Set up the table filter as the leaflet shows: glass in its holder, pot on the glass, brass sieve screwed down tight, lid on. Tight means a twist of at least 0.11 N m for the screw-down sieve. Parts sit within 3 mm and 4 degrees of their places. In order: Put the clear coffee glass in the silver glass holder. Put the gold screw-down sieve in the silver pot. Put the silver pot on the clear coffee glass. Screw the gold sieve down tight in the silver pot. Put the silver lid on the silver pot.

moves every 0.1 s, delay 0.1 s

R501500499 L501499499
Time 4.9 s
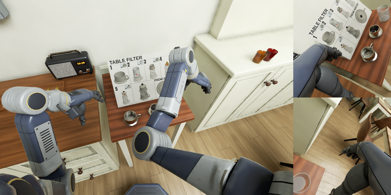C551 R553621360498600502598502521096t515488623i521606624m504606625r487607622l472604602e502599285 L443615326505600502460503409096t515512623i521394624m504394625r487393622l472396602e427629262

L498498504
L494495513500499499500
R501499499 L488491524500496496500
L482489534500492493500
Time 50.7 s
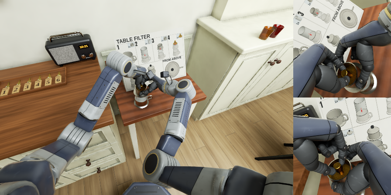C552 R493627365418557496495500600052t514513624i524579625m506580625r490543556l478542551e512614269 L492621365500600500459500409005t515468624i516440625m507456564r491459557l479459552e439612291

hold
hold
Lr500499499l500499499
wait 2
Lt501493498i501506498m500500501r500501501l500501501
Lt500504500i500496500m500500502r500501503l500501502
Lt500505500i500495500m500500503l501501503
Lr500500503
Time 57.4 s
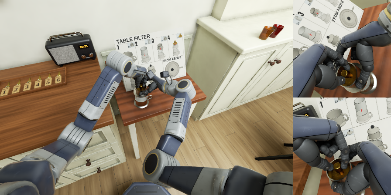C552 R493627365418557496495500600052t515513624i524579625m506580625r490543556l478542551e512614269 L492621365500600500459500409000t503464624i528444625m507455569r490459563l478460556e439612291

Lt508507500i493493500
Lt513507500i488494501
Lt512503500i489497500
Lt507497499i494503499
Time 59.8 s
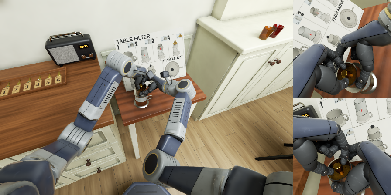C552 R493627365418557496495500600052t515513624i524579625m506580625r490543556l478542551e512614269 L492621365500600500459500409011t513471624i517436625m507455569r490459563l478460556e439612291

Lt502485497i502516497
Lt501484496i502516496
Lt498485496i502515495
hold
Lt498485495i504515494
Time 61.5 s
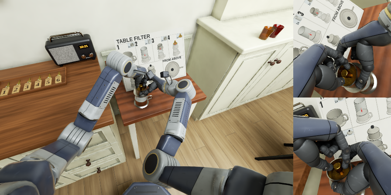C552 R493627365418557496495500600052t515513624i524579625m506580625r490543556l478542551e512614269 L492621365500600500459500409003t502466624i528441625m507455569r490459563l478460556e439612291

Lt511502500i490498500
Lt506495499i495505499
Lt503487497i500513497
Lt501483496i502517496
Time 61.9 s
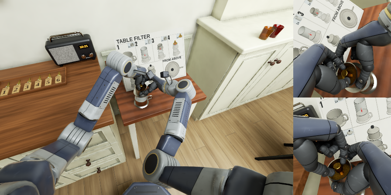C552 R493627365418557496495500600052t515513624i524579625m506580625r490543556l478542551e512614269 L492621365500600500459500409009t516470624i516437625m507455569r490459563l478460556e439612291

Lt498485496i503515495
hold
Lt498485495i503515494
Lt498484495
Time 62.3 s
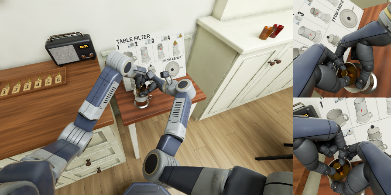C552 R493627365418557496495500600052t515513624i524579625m506580625r490543556l478542551e512614269 L492621365500600500459500409005t514468624i517441625m507455569r490459563l478460556e439612291

Lt499483495i503515494
Lt500482496i503516495
hold
Li500516495
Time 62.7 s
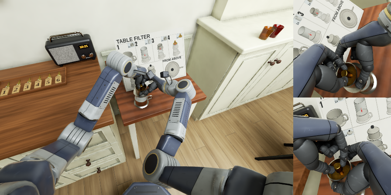C552 R493627365418557496495500600052t515513624i524579625m506580625r490543556l478542551e512614269 L492621365500600500459500409003t510466624i522442625m507455569r490459563l478460556e439612291

Lt503483496i498516494
Lt496498500i503502500
Lt495501500i504499500
L500500499t496502500i504498500
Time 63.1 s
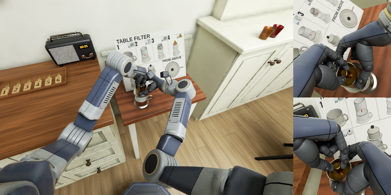C552 R493627365418557496495500600052t515513624i524579625m506580625r490543556l478542551e512614269 L492621365500600500459500409000t505463624i526445626m507455569r490459563l478460556e439612291

Lt500504500i500495500
Lt506507500i493493500
Lt511507500i488493500
Lt512505500i488496500
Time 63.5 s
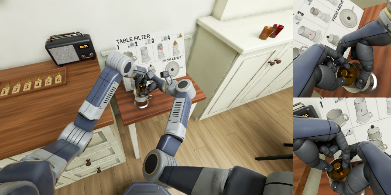C552 R493627365418557496495500600052t515513624i524579625m506580625r490543556l478542551e512614269 L492621365500600500459500409005t504467624i527440626m507455569r490459563l478460556e439612291

Lt508499499i493502499
Lt504490498i499510498
Lt502484496i502516496
Lt498485496i503516495
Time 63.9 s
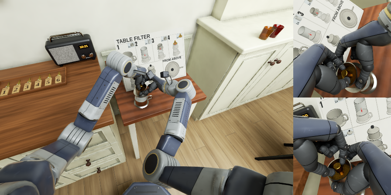C552 R493627365418557496495500600052t515513624i524579625m506580625r490543556l478542551e512614269 L492621365500600500459500409007t516469624i515439625m507455569r490459563l478460556e439612291

Lt498486496
Lt498485496i503515495
hold
Lt499484496i503516495
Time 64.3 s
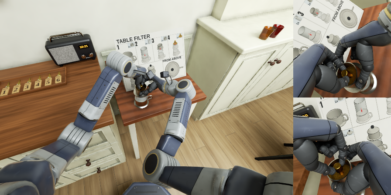C552 R493627365418557496495500600052t515513624i524579625m506580625r490543556l478542551e512614269 L492621365500600500459500409005t514467624i517440625m507455569r490459563l478460556e439612291

Lt499483496
Lt500482496i503516494
Li502516494
Lt503482496i501516494
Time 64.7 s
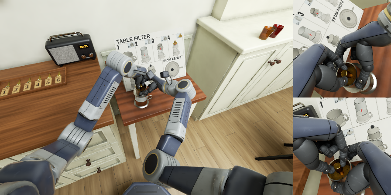C552 R493627365418557496495500600052t515513624i524579625m506580625r490543556l478542551e512614269 L493621365500600500459500409003t509466624i521442626m507455569r490459563l478460556e439612291

Lt496498500i502503500
Lt496500500i503500500
Lt495502500i503498500
Lt498503499i501497499
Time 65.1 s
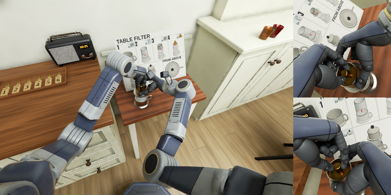C552 R493627365418557496495500600052t515513624i524579625m506580625r490543556l478542551e512614269 L492621365500600500459500409000t504464624i527444626m507455569r490459563l478460556e439612291

Lt503506500i496494500
Lt510507500i491493500
Lt513506500i488495500
Lt510502500i491499500
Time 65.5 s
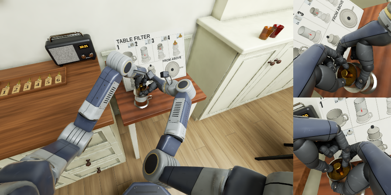C552 R493627365418557496495500600052t515513624i524579625m506580625r490543556l478542551e512614269 L492621365500600500459500409007t506469624i524438625m507455569r490459563l478460556e439612291

Lt506494499i497507499
Lt503486497i501514497
Lt501483496i502517496
Lt498485496i502515495
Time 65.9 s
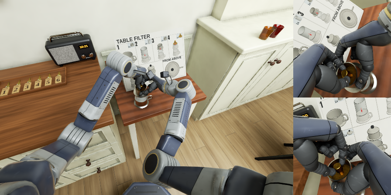C552 R493627365418557496495500600052t515513624i524579625m506580625r490543556l478542551e512614269 L492621365500600500459500409006t516468624i516440625m507455569r490459563l478460556e439612291

Li503515495
Lt498485495
Lt498484495i504515494
L500500499t498483495i503516494
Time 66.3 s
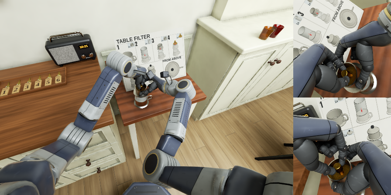C552 R493627365418557496495500600052t515513624i524579625m506580625r490543556l478542551e512614269 L492621365500600500459500409005t514467624i517441626m507455569r490459563l478460556e439612291

Lt499482496i503516494
hold
Lt502482496i500516494
Lt504483496i498516494
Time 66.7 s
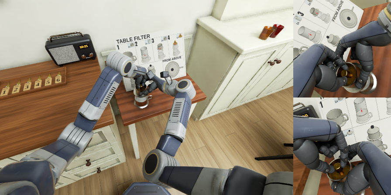C552 R493627365418557496495500600052t515513624i524579625m506580625r490543556l478542551e512614269 L492621365500600500459500409001t508465624i523442625m507455569r490459563l478460556e439612291

Lt496499500i503502500
Lt495502500i505499500
Lt496503500i504498500
Lt501505500i499495500
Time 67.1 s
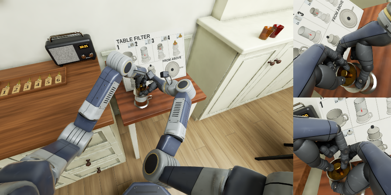C552 R493627365418557496495500600052t515513624i524579625m506580625r490543556l478542551e512614269 L492621365500600500459500409000t503464624i527444625m507455569r490459563l478460556e439612291

Lt508507500i493493500
Lt513507500i488494500
Lt512503500i489497500
Lt507497499i494503499
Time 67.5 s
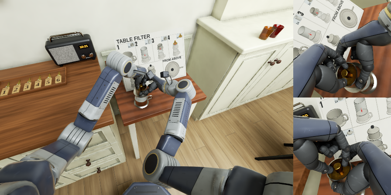C552 R493627365418557496495500600052t515513624i524579625m506580625r490543556l478542551e512614269 L492621365500600500459500409009t509470624i522437625m507455569r490459563l478460556e439612291

Lt503489497i499511497
Lt501484496i502516496
Lt498485496i503516496
hold
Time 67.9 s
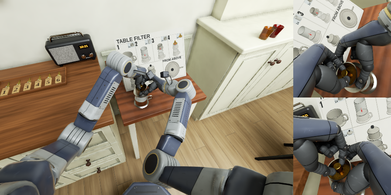C552 R493627365418557496495500600052t515513624i524579625m506580625r490543556l478542551e512614269 L492621365500600500459500409005t516468623i516440625m507455569r490459563l478460556e439612291

Lt498485496i503515495
Lt498484496
Lt499483496i503516494
Lt500483496
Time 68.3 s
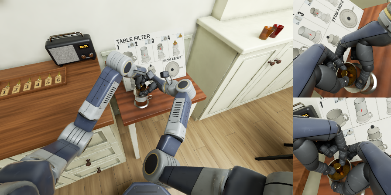C552 R493627365418557496495500600052t515513624i524579625m506580625r490543556l478542551e512614269 L492621365500600500459500409004t512467624i518441626m507455569r490459563l478460556e439612291

Lt501482496
Li500516494
hold
Lt497498500i503503500
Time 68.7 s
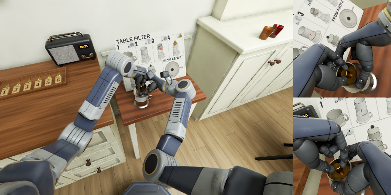C552 R493627365418557496495500600052t515513624i524579625m506580625r490543556l478542551e512614269 L492621365500600500459500409001t508465624i523443625m507455569r490459563l478460556e439612291

Lt495501500i503500500
Lt495502500i504498500
Lt499503500i501496500
Lt505506500i495494500
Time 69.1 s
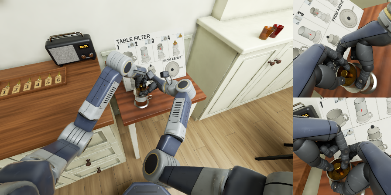C552 R493627365418557496495500600052t515513624i524579625m506580625r490543556l478542551e512614269 L492621365500600500459500409000t502464624i528444625m507455569r490459563l478460556e439612291

Lt511507500i489493500
Lt513506500i488495500
Lt509500499i492500499
Lt505492498i498509498
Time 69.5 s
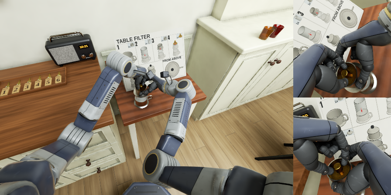C552 R493627365418557496495500600052t515513624i524579625m506580625r490543556l478542551e512614269 L492621365500600500459500409011t512471624i519436625m507455569r490459563l478460556e439612291

Lt502485496i502516496
Lt501484496i502516496
Lt497486496
Lt497485496i502515495
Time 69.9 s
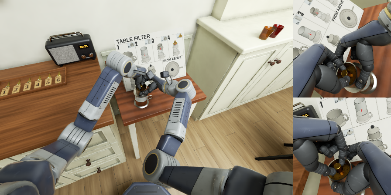C552 R493627365418557496495500600052t515513624i524579625m506580625r490543556l478542551e512614269 L492621365500600500459500409005t516468624i516440625m507455569r490459563l478460556e439612291

Li504515495
Lt498484496
Lt499483496
Lt500482496i502516494
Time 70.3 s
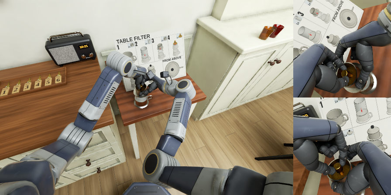C552 R493627365418557496495500600052t515513624i524579625m506580625r490543556l478542551e512614269 L492621365500600500459500409004t512467624i519441626m507455569r490459563l478460556e439612291

hold
Lt502482496i501516495
Li498516494
Lt495499500i503501500
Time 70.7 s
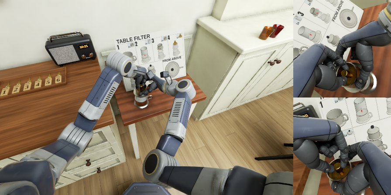C552 R493627365418557496495500600052t515513624i524579625m506580625r490543556l478542551e512614269 L492621365500600500459500409000t508464624i524443625m507455569r490459563l478460556e439612291

Lt494502500i504498500
Lt497503500i504497500
Lt502506500i498495500
Lt509507500i492494500
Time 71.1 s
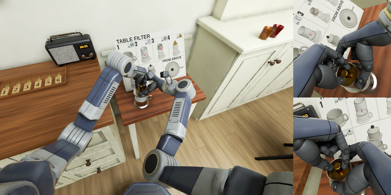C552 R493627365418557496495500600052t515513624i524579625m506580625r490543556l478542551e512614269 L492621365500600500459500409001t502465624i528443625m507455569r490459563l478460556e439612291

Lt513506500i488494500
Lt511502499i490498499
Lt506495499i495505499
Lt503487497i500513497
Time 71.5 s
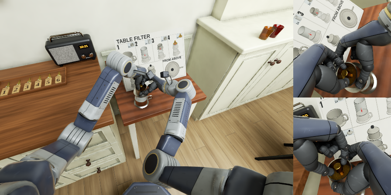C552 R493627365418557496495500600052t515513624i524579625m506580625r490543556l478542551e512614269 L492621365500600500459500409011t514471624i517436625m507455569r490459563l478460556e439612291

Lt501484496i502517496
Lt498485496
Li503515495
Lt498485496
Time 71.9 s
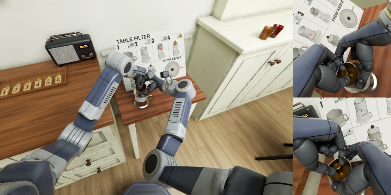C552 R493627365418557496495500600052t515513624i524579625m506580625r490543556l478542551e512614269 L492621365500600500459500409005t515467624i516440625m507455569r490459563l478460556e439612291

Lt498484495i504515494
Lt499483495i504516494
hold
L500500499t501482496
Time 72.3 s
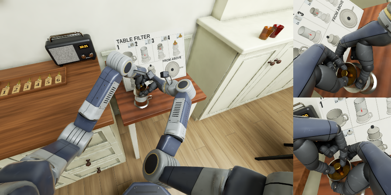C552 R493627365418557496495500600052t515513624i524579625m506580625r490543556l478542551e512614269 L492621365500600500459500409003t510466624i521441625m507455569r490459563l478460556e439612291

Li499516495
Lt503483497i499516495
Lt496498500i504503500
Lt494500499i505500499
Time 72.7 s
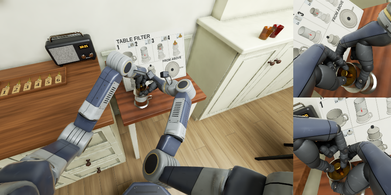C552 R493627365418557496495500600052t515513624i524579625m506580625r490543556l478542551e512614269 L492621365500600500459500409000t507464625i524444626m507455569r490459563l478460556e439612291

Lt495502499i504498499
Lt499504500i500496500
Lt506507500i494494500
Lt512507500i489494500
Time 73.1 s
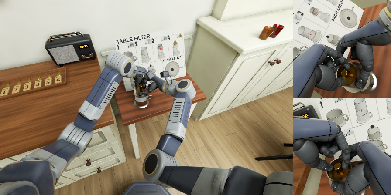C552 R493627365418557496495500600052t515513624i524579625m506580625r490543556l478542551e512614269 L492622365500600500459500409004t502466624i527441625m507455569r490459563l478460556e439612291

Lt513505500i489496500
Lt509499499i494502499
Lt504490498i498510498
Lt502484496i502516496
